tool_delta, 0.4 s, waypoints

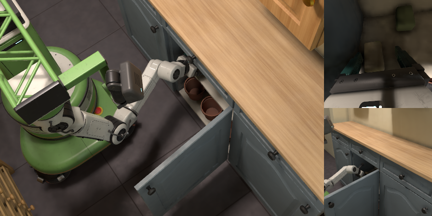R -11 1767 992, 55 64 54, 70 0 -72, 94. Camera 1793, -9 91 40, 99 10 0

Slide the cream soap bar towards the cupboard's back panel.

R503535503488500511500
